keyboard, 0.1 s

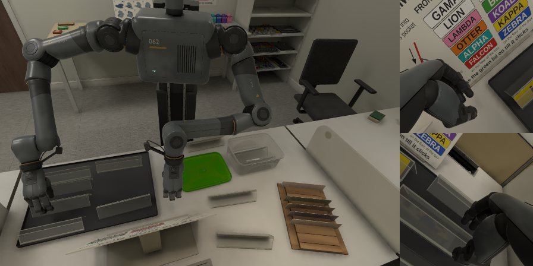R -509 770 413, 5 100 -8, 33 -9 -94, 43, tips 17 17 124, 26 76 125, 6 76 124, -13 40 67. L -70 700 445, -11 96 26, -15 -28 95, 16, tips 17 -31 124, 25 -63 125, 6 -63 124, -14 -63 121. Base. Camera 814, 5 68 73, 100 -7 0

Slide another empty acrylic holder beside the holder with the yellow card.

L> d24 w4 k1 e1
